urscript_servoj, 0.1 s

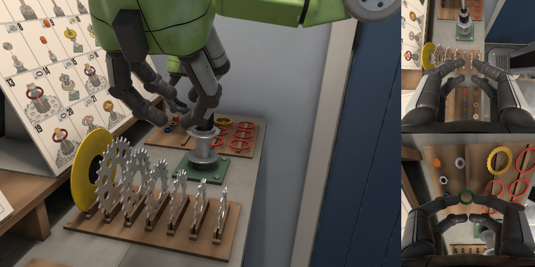R joints 0 10 41 45 140 118 -40, 576 -202 50, 1 0 -100, -100 1 -1, 20, tips 18 -21 131, 18 15 131, -18 8 128, -18 -9 128. L joints 9 -20 90 34 83 -135 51, 498 128 190, 0 -53 -85, -100 0 0, 12, tips 18 14 147, 18 -14 146, -18 -14 146, -18 14 146. Torso joints 786. Base. Camera 397 435 300, 22 -89 -41, -97 -24 2
servoj([0.0065, 0.1751, 0.7231, 0.7859, 2.4448, 2.0582, -0.6911]) # right
rq_move(214) # right
set_thumb([0.018, -0.021, 0.131]) # right
set_index([0.018, 0.015, 0.131]) # right
set_middle([-0.018, 0.008, 0.128]) # right
set_ring([-0.018, -0.009, 0.128]) # right
servoj([0.1521, -0.3431, 1.5707, 0.5899, 1.4554, -2.3580, 0.8853]) # left
rq_move(230) # left
set_thumb([0.018, 0.014, 0.147]) # left
set_index([0.018, -0.014, 0.146]) # left
set_middle([-0.018, -0.014, 0.146]) # left
set_ring([-0.018, 0.014, 0.146]) # left
set_torso([0.786])
set_base([0.000, 0.000, 0.0000])

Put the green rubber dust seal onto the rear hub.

servoj([-0.0399, 0.1070, 0.8698, 0.8157, 2.3376, 2.2387, -0.7538]) # right
rq_move(244) # right
set_thumb([0.018, -0.017, 0.130]) # right
set_index([0.018, 0.012, 0.129]) # right
set_middle([-0.018, 0.012, 0.130]) # right
set_ring([-0.018, -0.012, 0.129]) # right
set_thumb([0.018, 0.014, 0.146]) # left
set_base([0.000, 0.000, -0.0005])
